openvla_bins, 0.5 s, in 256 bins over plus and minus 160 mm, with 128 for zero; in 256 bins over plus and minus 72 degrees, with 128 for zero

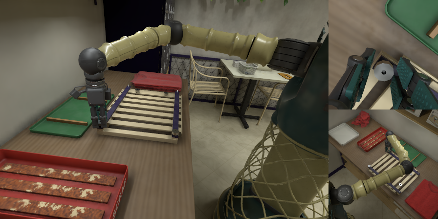R -253 42 683, -8 87 49, -23 -49 84, 36. Base. Camera 457, 8 -87 -49

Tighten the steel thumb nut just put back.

128 128 128 136 43 80 81 128 128 128
